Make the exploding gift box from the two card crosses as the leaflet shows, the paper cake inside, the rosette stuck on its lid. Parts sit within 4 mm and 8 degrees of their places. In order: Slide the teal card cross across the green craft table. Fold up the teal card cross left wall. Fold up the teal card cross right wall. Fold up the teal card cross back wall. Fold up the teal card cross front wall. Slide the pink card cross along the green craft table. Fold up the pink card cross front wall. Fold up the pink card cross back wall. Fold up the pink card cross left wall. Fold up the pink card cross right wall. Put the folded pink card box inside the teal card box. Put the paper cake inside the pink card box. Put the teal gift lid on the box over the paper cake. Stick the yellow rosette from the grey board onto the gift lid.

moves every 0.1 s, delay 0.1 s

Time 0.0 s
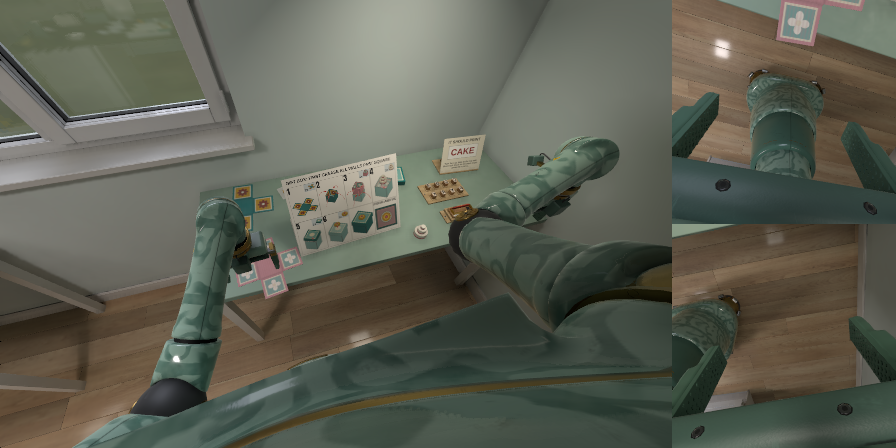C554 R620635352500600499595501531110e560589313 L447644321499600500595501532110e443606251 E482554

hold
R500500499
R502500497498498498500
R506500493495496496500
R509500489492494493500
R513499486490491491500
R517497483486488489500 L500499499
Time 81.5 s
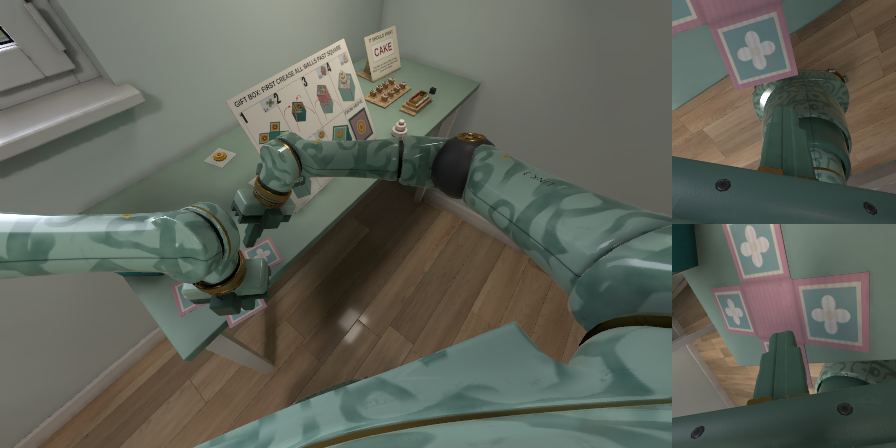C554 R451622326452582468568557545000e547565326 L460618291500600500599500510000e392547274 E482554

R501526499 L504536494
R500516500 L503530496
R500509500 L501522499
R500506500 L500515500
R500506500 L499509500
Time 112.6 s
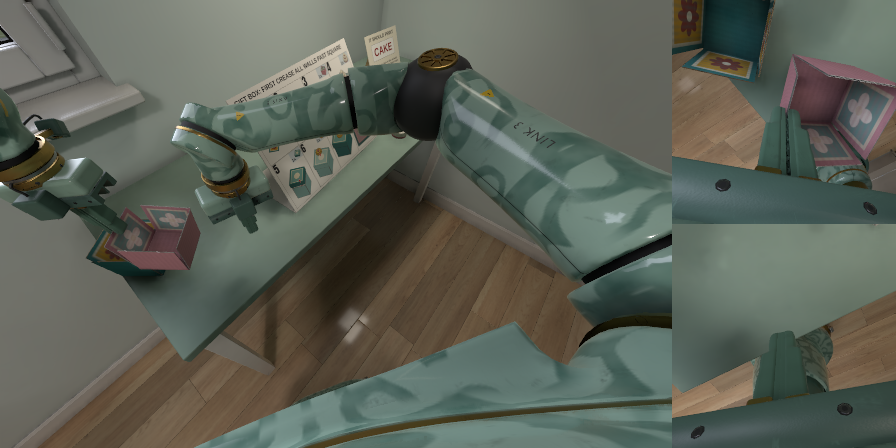C554 R457606328500600500583500555000e528536327 L405586315509600501600491504000e372533249 E482554

hold
L500500500500500500500
L500500500
hold
L498499500
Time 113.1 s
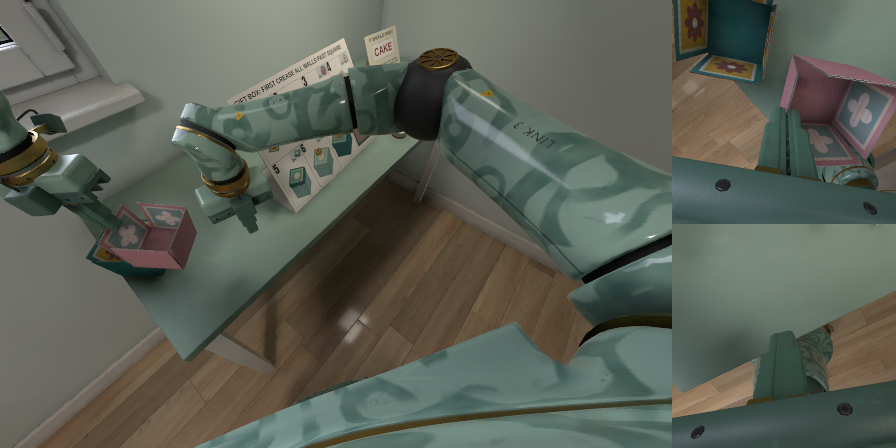C554 R457606328500600500583500555000e528536327 L405586315509600500600491503000e372533249 E482554

L484500505
L469501510500500499500
L462502512500500498500
L460501513500500498500
L460501513
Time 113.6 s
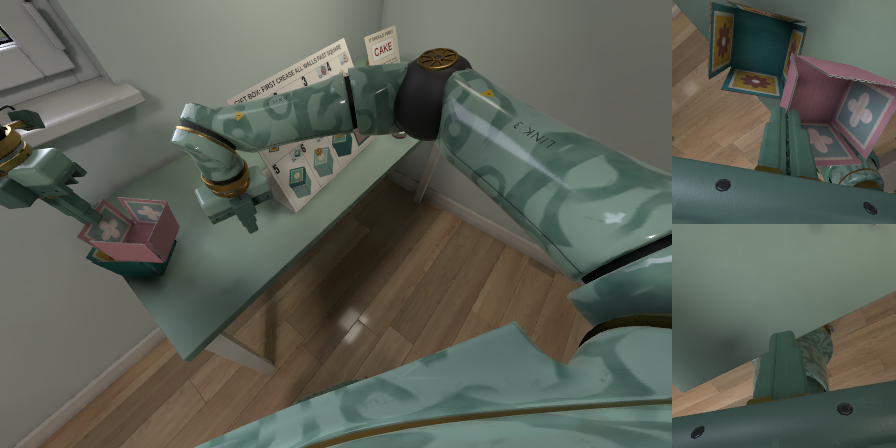C554 R457606328500600500583500555000e528536327 L390586320511599500599489503000e372534249 E482554

L462503513501500499500
L467510511501500499500
L474519508500500499500
L485524504500500499500
L494525502501500498500
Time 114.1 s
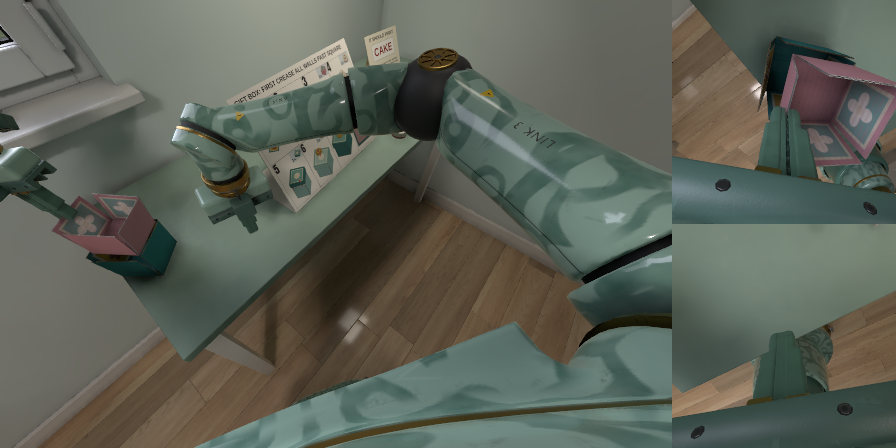C554 R457606328500600500583500555000e528536326 L375593325515599500599485503000e374539253 E482554

L499525500
L501525499501500501500
L502524500500500503500
L502521500500499504500e501505501
L503519500500499504500
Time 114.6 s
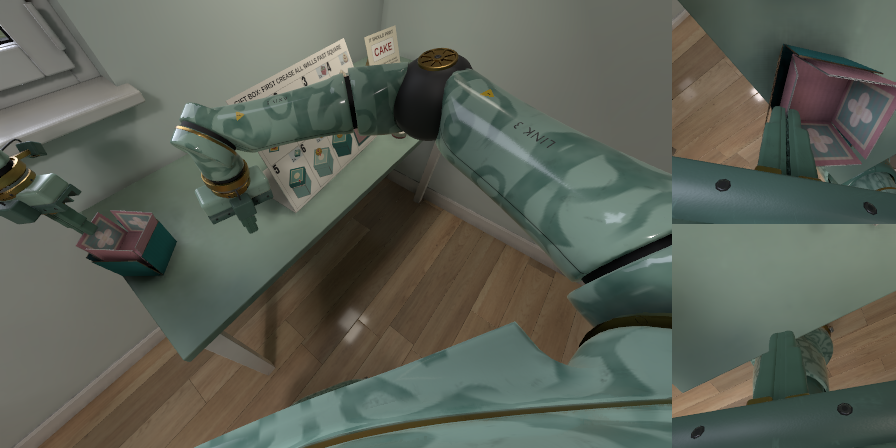C554 R456606328500600500583500555000e528536326 L375606325513599500599487504000e375544254 E482554

L503516499500500505500
L503514499500501505500
L503512500501500505500
L504510500500500505500
L503509500500500504500
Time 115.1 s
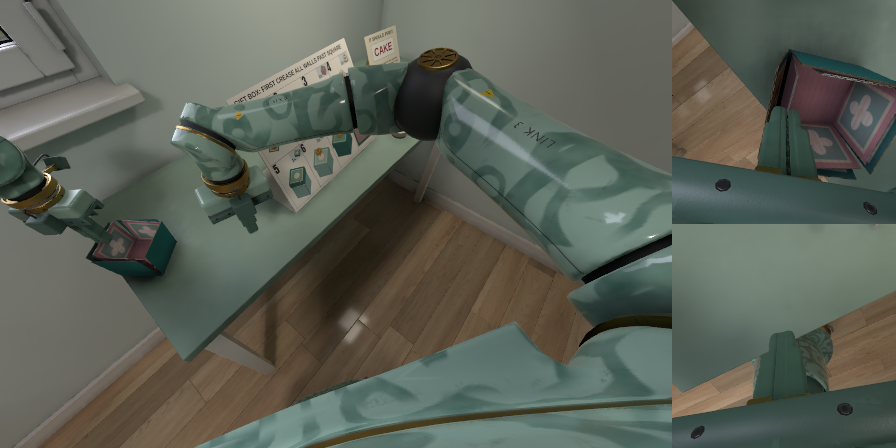C554 R457606328500600500583500555000e528536327 L376614325504600500600496503000e375546254 E482554

L503507499500500503500
L502505499500500503500
hold
hold
hold
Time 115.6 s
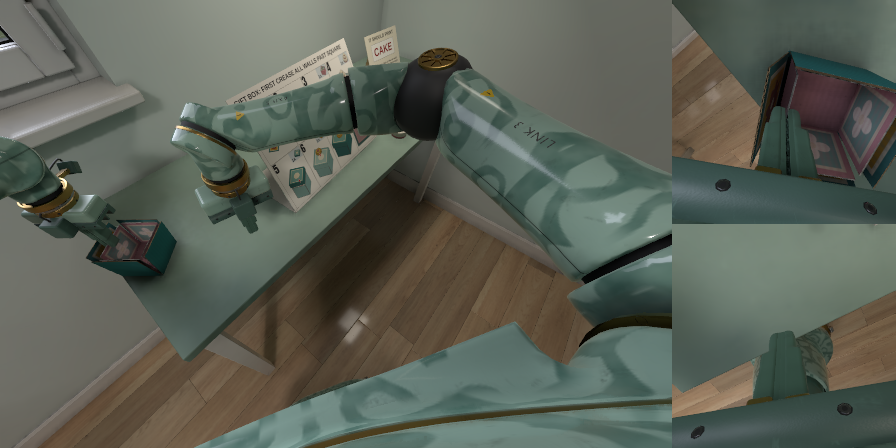C554 R456606328500600500583500555000e527536327 L377616325500600500600500503000e376547255 E482554

L501501499500500500513
L503501500
hold
L501498500
L500489499
L501480499
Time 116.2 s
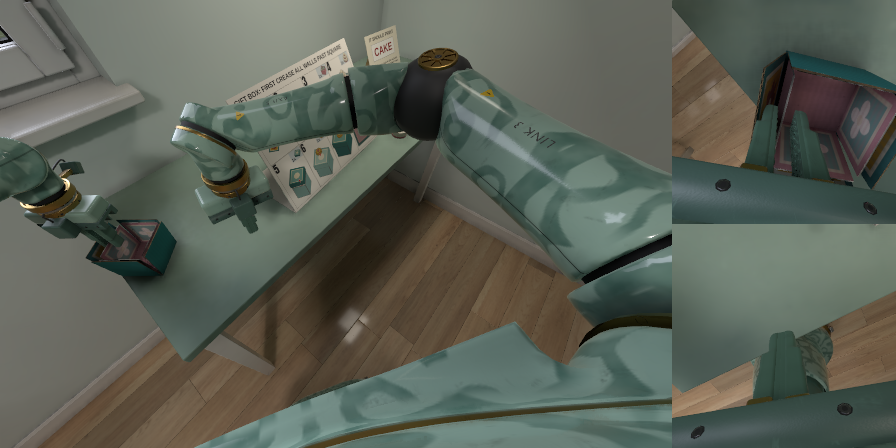C554 R456606328500600500583500555000e528536327 L378616325500600500600500503013e376547254 E482554

L504475500
L509476498500500500540
L520479491500500500540
L528484485500500500540
L521490488500500500540
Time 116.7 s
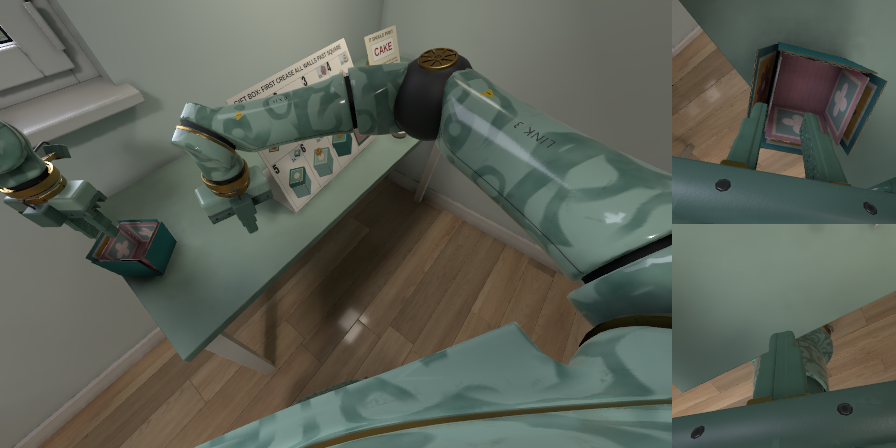C554 R457606328500600500583500555000e528536326 L384604323500600500600500503055e373541251 E482554

L509496494499500500540
L502500499499500499526
hold
hold
hold
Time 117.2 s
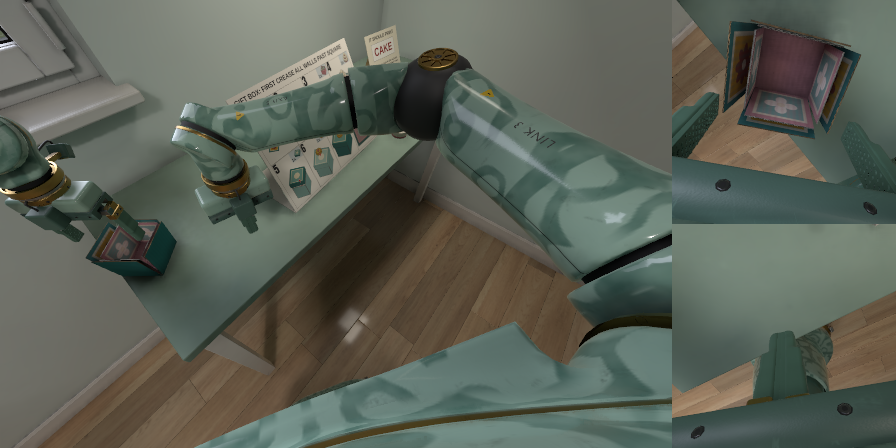C554 R457606328500600500583500555000e528536327 L387603321500600500600500503110e373541251 E482554

L500499499500507500500
L500499500500515500500
L500500500500518500500
L501500500500518500500
L500500499500518500500
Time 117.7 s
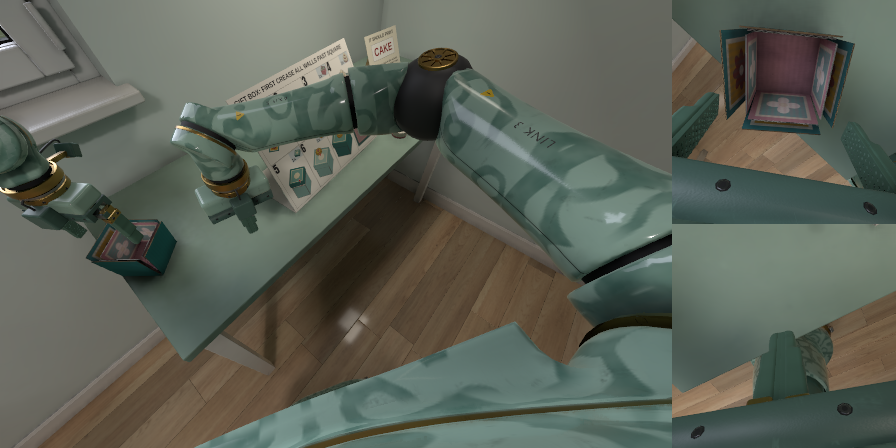C554 R456606328500600500583500555000e528536327 L387603321500600500599500483110e373542251 E482554

L500499499500517500500
L500499499501517500500
L501499500501518500500
L500500500500518500500
L501500500500517500500
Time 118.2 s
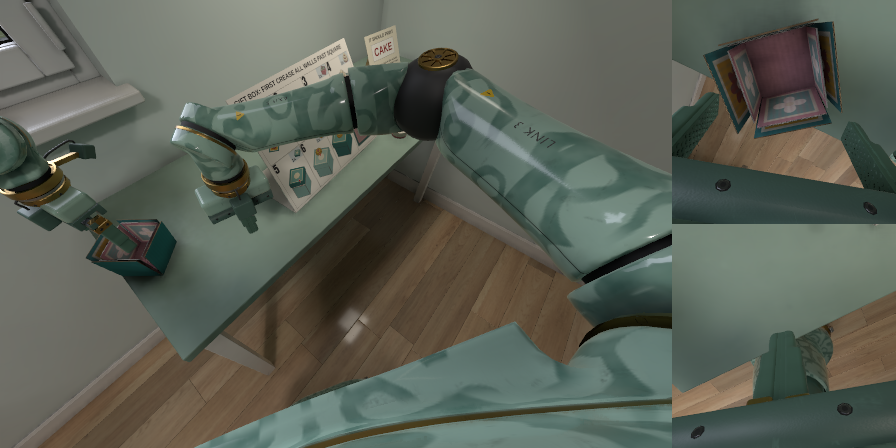C554 R457606328500600500583500555000e528536327 L387603321500600500588500452110e373543251 E482554

L501500499500517500500
L500499499500518500500
L500499500500518500500
L500499500500517500500
L500500499500517501500
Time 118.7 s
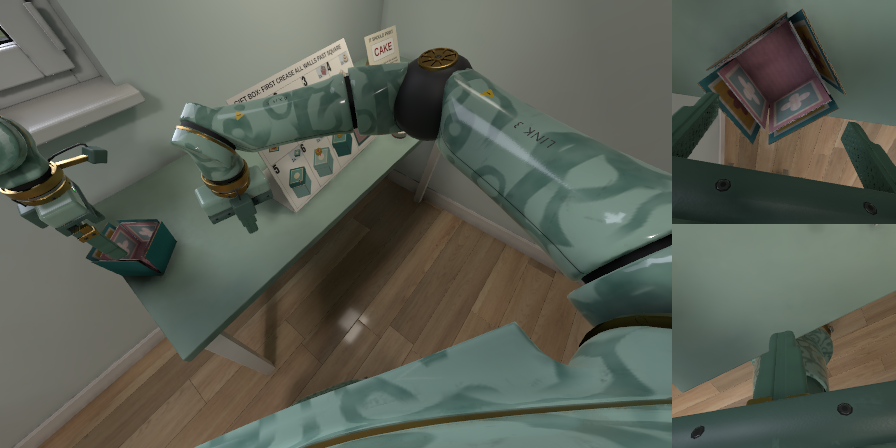C554 R457606328500600500583500555000e528536327 L387603321500600500568500427110e373544251 E482554

L500500499500518500500
L501499500500518500500
L501499500501517500500
L500499499501517500500
L500500499500517500500
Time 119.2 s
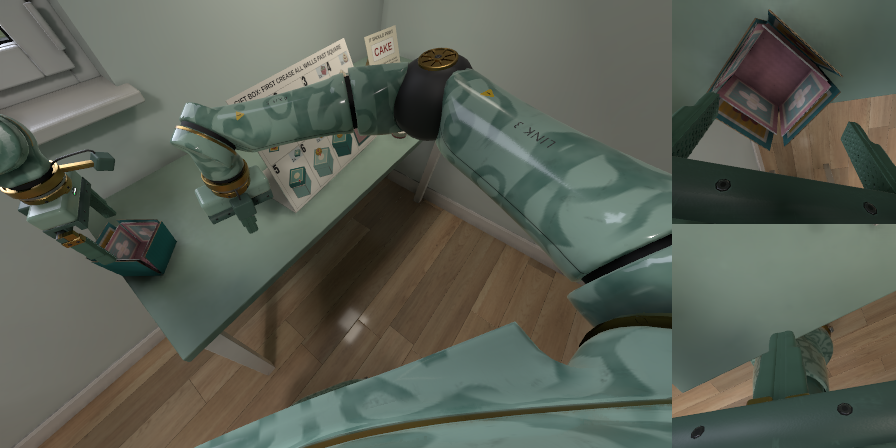C554 R456606328500600500583500555000e528536326 L387603321500600500541500409110e373546250 E482554

L500500500500518500500e501500502
L501500500500518500500
L500499500500518500500
L500500499501516500500
L500502501507510501500
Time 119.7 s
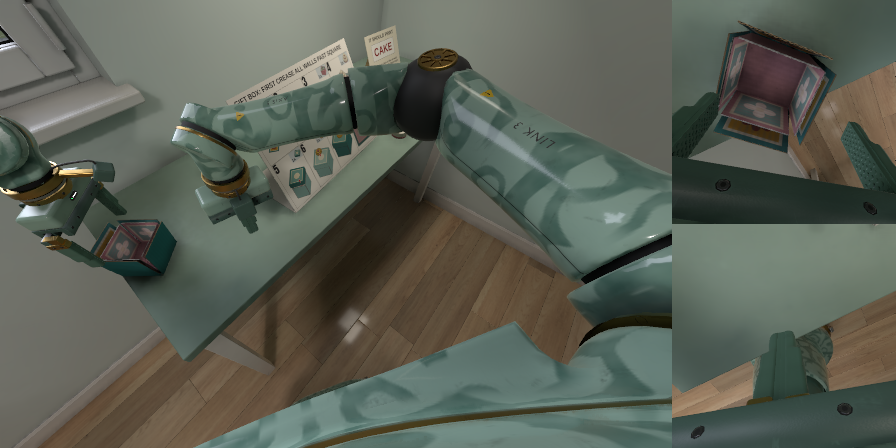C554 R456606328500600500583500555000e528536327 L387603321500600500509500400110e373547250 E482554

L501504502513504501500
L501504503517500500500
L501505503516499500500
L501515503510500500500
L501524504504500500500
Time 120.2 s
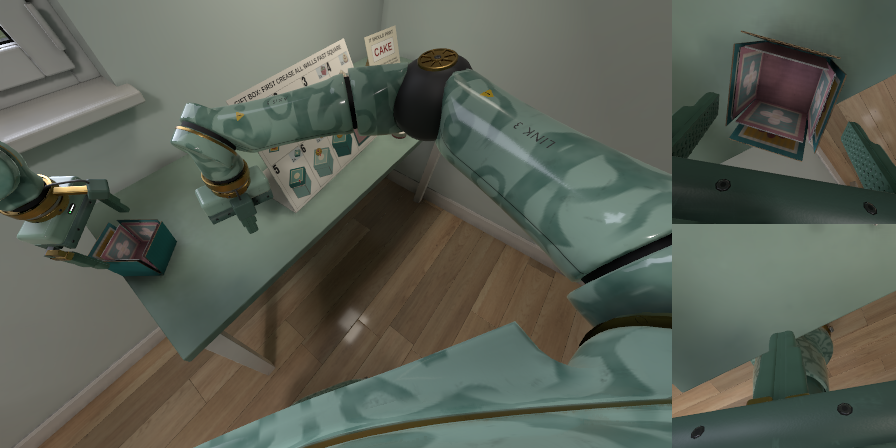C554 R456606328500600500583500555000e528536327 L388607323499597523503523403110e370551241 E482554

L500519508
L500508511499500500500
L500503508494500500500
L501504504487500500500
L500506500484500500500
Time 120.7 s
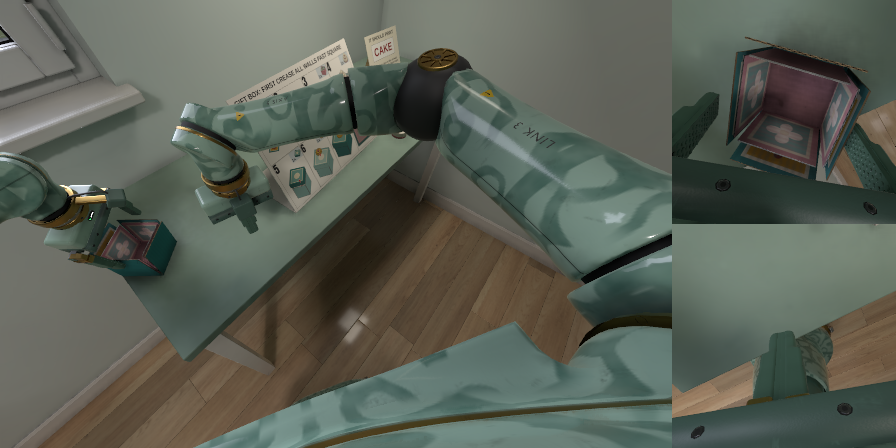C554 R456606328500600500583500555000e528536327 L387613327499598518504518402110e374554248 E482554

L500505498485500500500
L500502496490500500500
L501499496
hold
hold
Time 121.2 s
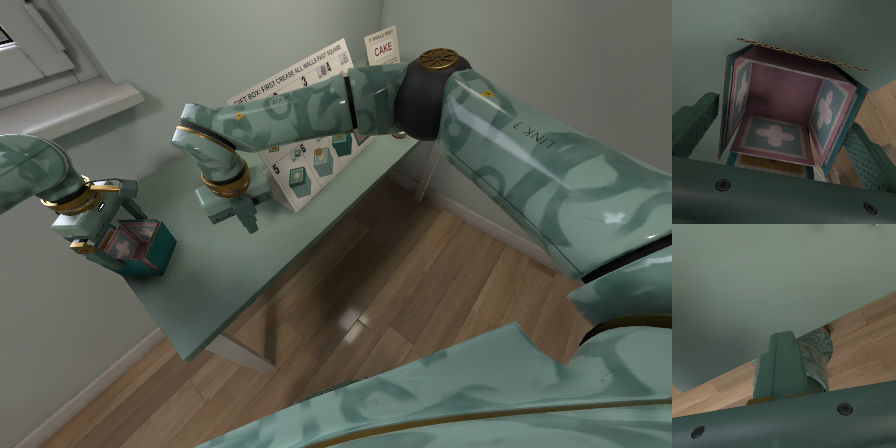C554 R456606328500600500583500555000e528536327 L387615325500600500504500400110e377553254 E482554

hold
L500499500500500500480
hold
hold
hold
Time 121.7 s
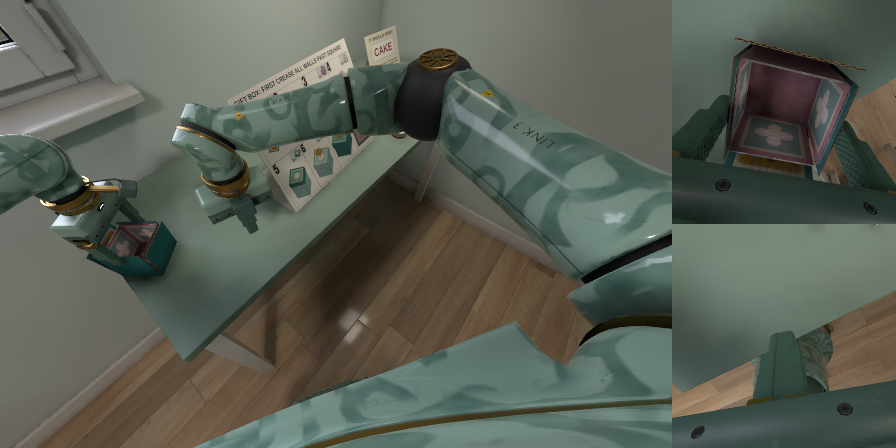C554 R456606328500600500583500555000e528536327 L387615325500600500504500400090e377553254 E482554

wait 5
L501500499500500500516
hold
hold
L500499500
L500497500500500500504
L500486500
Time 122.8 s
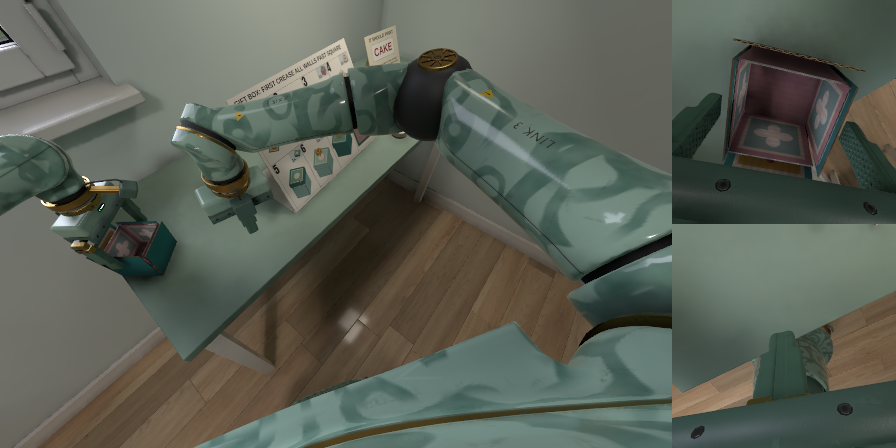C554 R456606328500600500583500555000e528536327 L388615325500600500504500400110e377553255 E482554

L500476499500497500500
L500481499500478500500
L500493500500458500500
L500499500500448500500
L500499500500446500500
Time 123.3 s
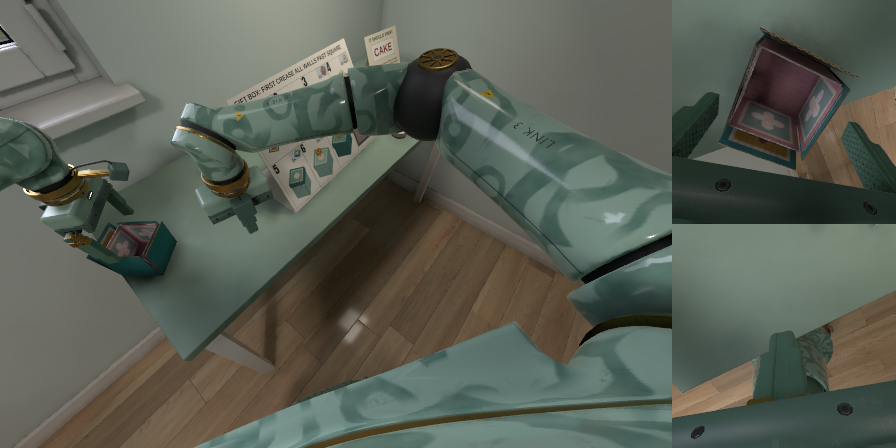C554 R456606328500600500583500555000e528536327 L387608326500600500543500410110e376548254 E482554

L500499499499447500500e499490502
L501500499499447500500
L500499500500446500500
L500499500500450499500
L496496499499468493500
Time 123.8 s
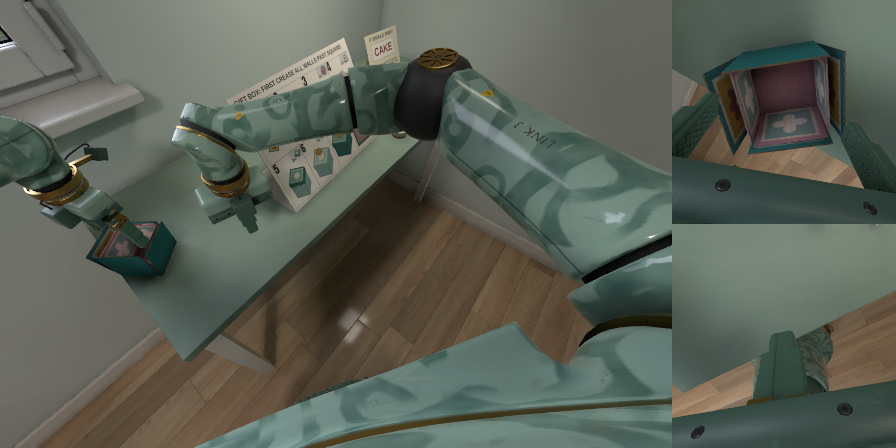C554 R456606328500600500583500555000e528536326 L387608325500600500600500493110e375544255 E482554

L492494499500488487500
L489493499501498483500
L490496499500500484500
L495508499500500490500
L503521500
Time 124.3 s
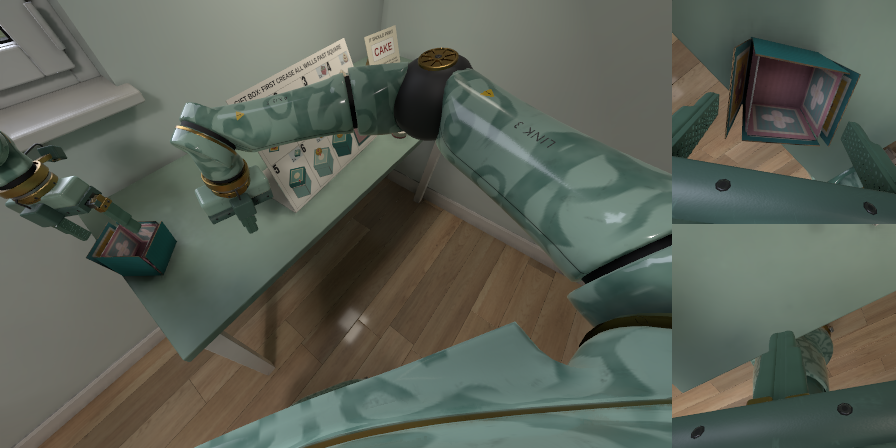C554 R457606328500600500583500555000e528536327 L383606325523597501597477504110e375546253 E482554

L512518500
L518508500500500501500
L514503500500501507500
L506504500500501513500
L500506500500500516500
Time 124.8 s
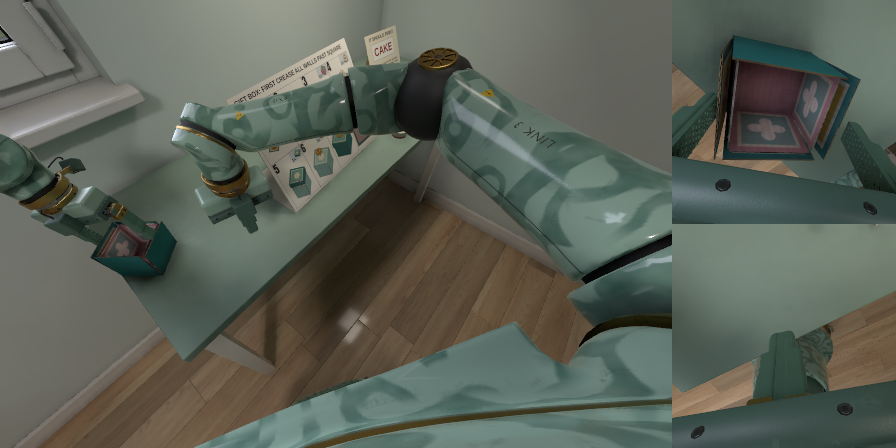C554 R456606328500600500583500555000e528536327 L389613325518598500598482503110e376548254 E482554

L498506500500500516500
L497503499500500510500
L498499499500500504500
L498499499
hold
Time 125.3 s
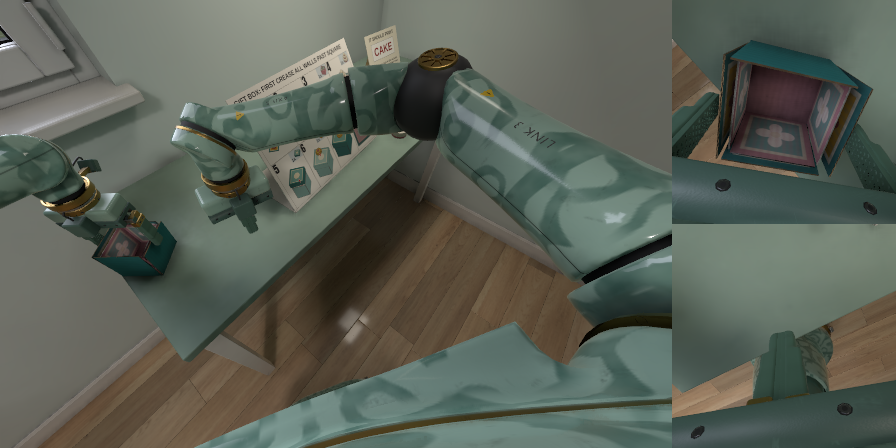C554 R456606328500600500583500555000e528536327 L387614325500600500600500504110e376547255 E482554

hold
L501499500500500500480
hold
hold
hold
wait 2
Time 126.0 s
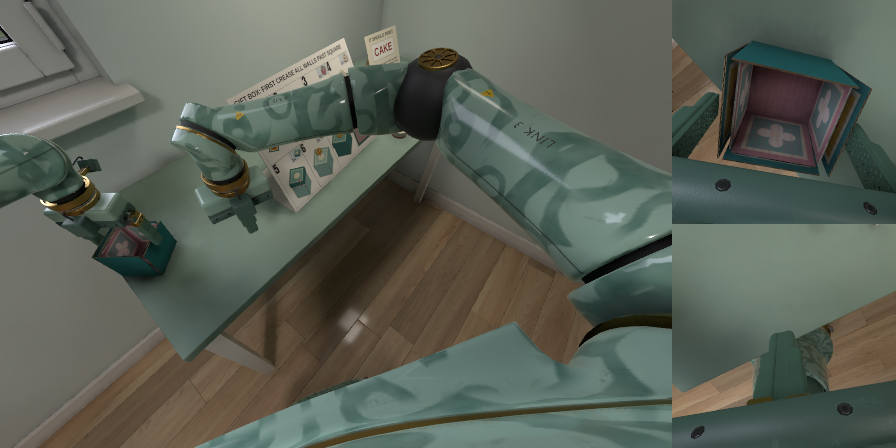C554 R457606328500600500583500555000e528536327 L388614325500600500600500503096e376547255 E482554

hold
hold
L500499499500500500514
hold
hold
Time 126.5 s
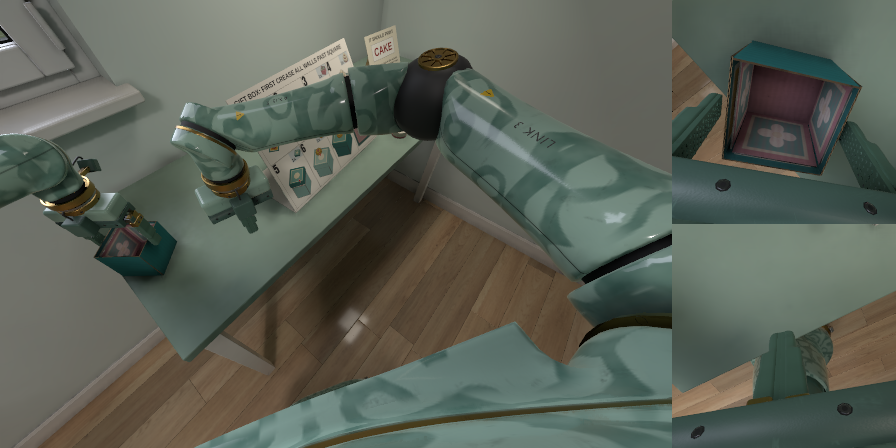C554 R457606328500600500583500555000e528536327 L387614325500600500600500503106e376547255 E482554

hold
L500498500500500500504
L500487500
L501475498
L501471490
L500475484
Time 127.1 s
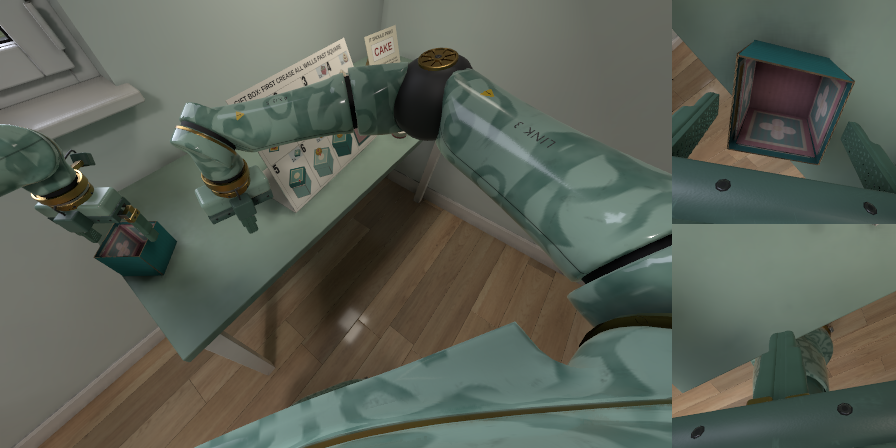C554 R456606328500600500583500555000e528536326 L388608325500600500600500504110e374543253 E482554

L500485487
hold
hold
hold
R524499506500507500540 L523502494500506500490
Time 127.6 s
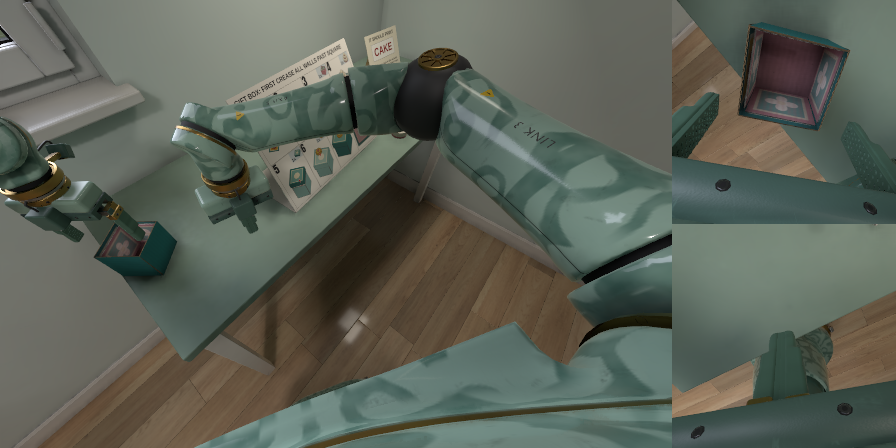C554 R456606328500600500583500555000e528536326 L388603321500600500600500504110e373541250 E482554

R547498512500513500540 L546504489500512500500e502499504
R559498515500516500540 L558505488500516500500
R559498515499517500540 L558505488500516500500
R558498515499517500540e558501505 L555506487500516500500
R558497515500516499535e557501501 L555505486499515500500
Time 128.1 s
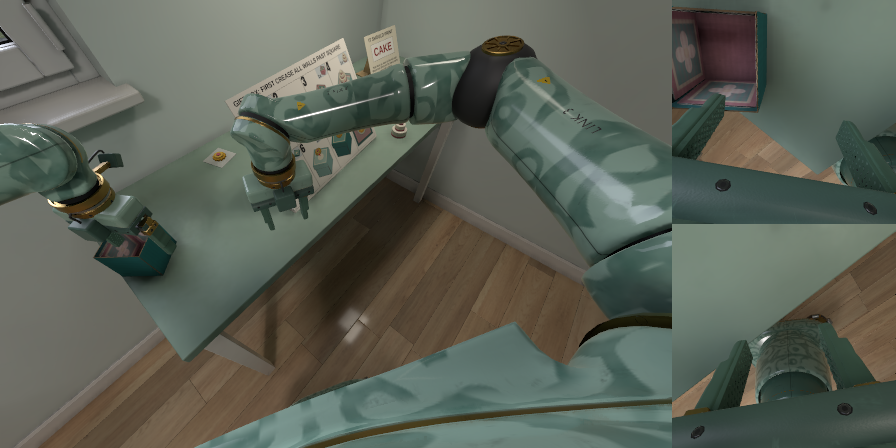C554 R484605336499600500595501531086e555535332 L414606315499600501598501478100e376542255 E482554

R559498515500516499500 L557505486499515500500
R558499515499516499500 L556505487500515499500
R557498515499517500500 L555505488500516499500
R557497514500517500500 L555505487500516499500
R558498515500516499500 L556505487500516500500
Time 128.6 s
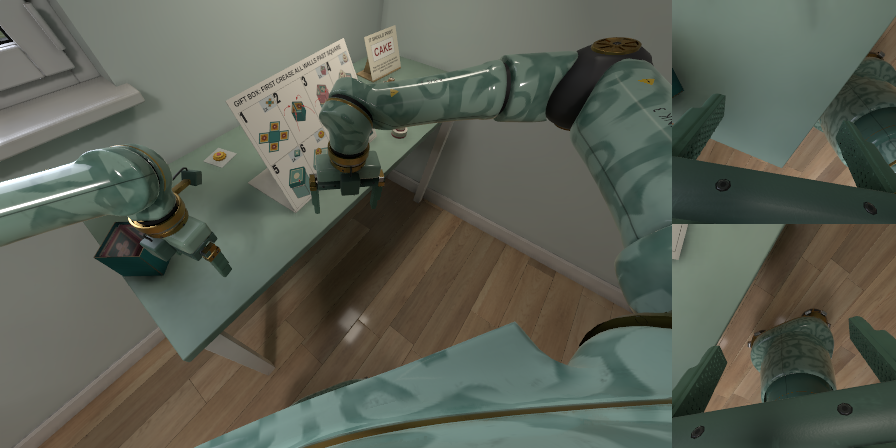C554 R511604343499600500600501504110e584535328 L441608310500600500589500454100e385545268 E482554

R558498515500516499500 L556505487500515500500
R557498515500516499500 L555505487500515499500
R553498514500515500500 L554505487500515499500
R534499508500510500500 L555505487500515500500
R513499503 L555506487500516500500e546510523
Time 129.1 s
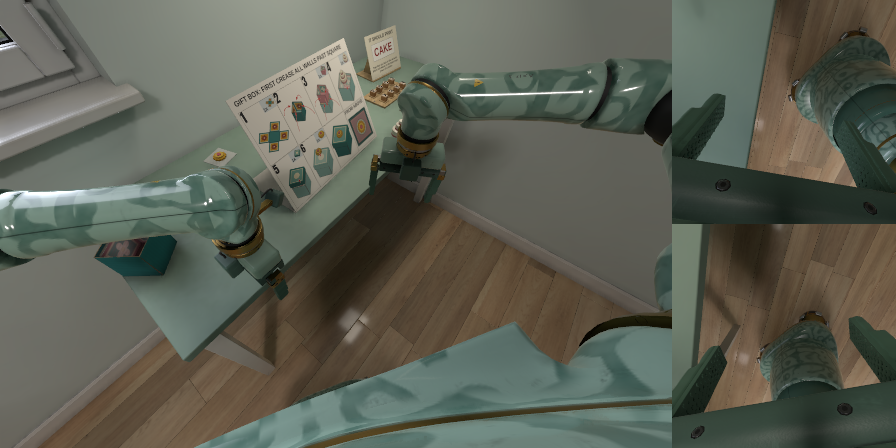C554 R539604351499600500597501477110e603534317 L470611303500600500573500431100e405548283 E482554

L555506487500516499500e547512519
L554505488500515499500e548511515
L556504487500515499500e551509513
L552504488500514499500e548509509
R500500499 L532503492500509499500
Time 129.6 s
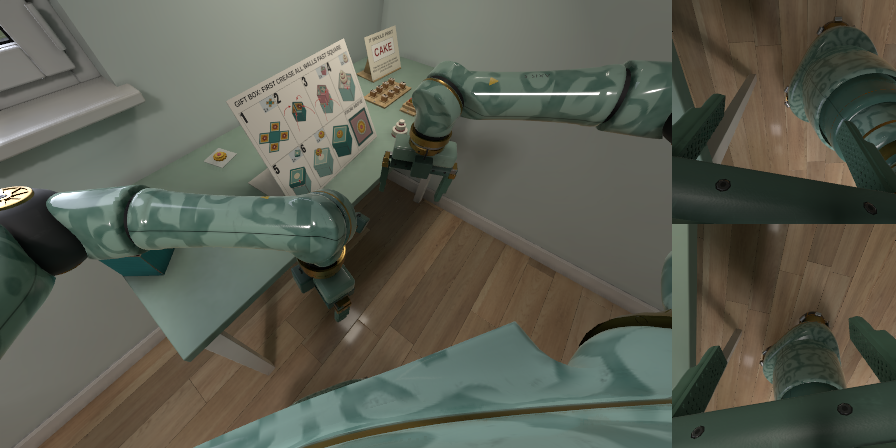C554 R540603351500600500597500475110e603534318 L499615297499600500551500414100e431553291 E482554

L511501497
hold
hold
hold
hold
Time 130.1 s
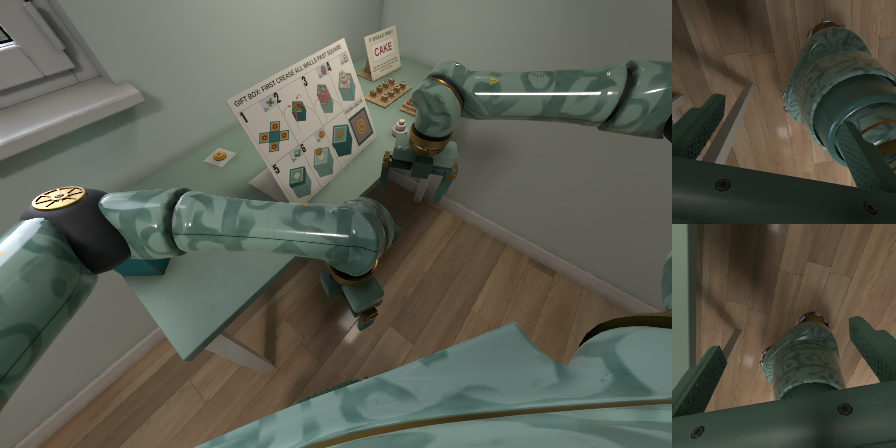C554 R541603351500600500597500475110e603534317 L505615296500600500546500411100e433554291 E482554

L500499500 B500499501
B501495503
B503491505
B504486508
B505481511
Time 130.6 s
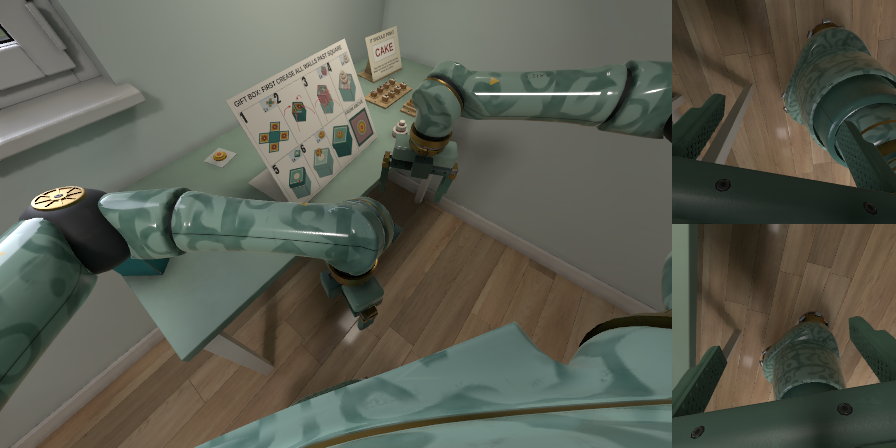C554 R540603351500600500597500475110e604534318 L505615296500600500546500411100e434553292 E482554

B506476514
B508471517
B510467520
B511463522
B512458524
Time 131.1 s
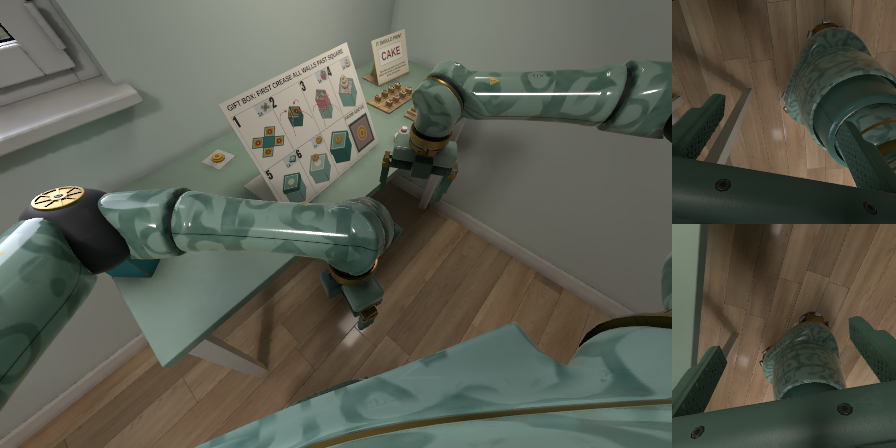C554 R540603351500600500597500475110e604534320 L505615296500600500546500411100e434553292 E482554

B513454527
B514451529
B515448531
B517444533
B518441535
